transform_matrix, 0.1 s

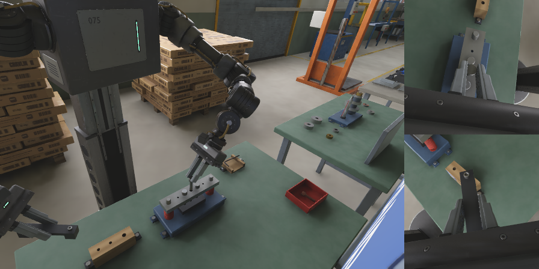R 354 -384 152, 50 50 -71, 70 -71 0, 24. L 486 -7 157, -11 -60 -79, -98 18 0, 16. Base. Camera 828 -402 670, -52 65 -55, 75 66 6
right matrix: 0.504 0.702 0.502 0.354 0.498 -0.712 0.495 -0.384 0.706 0.000 -0.709 0.152; gripper: 0.024
left matrix: -0.146 -0.983 -0.112 0.486 -0.775 0.184 -0.605 -0.007 0.615 -0.002 -0.788 0.157; gripper: 0.016
base: 0.000 0.000 0.000

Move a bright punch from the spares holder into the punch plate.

right matrix: 0.503 0.702 0.503 0.354 0.497 -0.712 0.496 -0.384 0.707 0.001 -0.708 0.153; gripper: 0.000
left matrix: -0.146 -0.983 -0.112 0.486 -0.775 0.184 -0.605 -0.008 0.615 -0.002 -0.788 0.154; gripper: 0.000
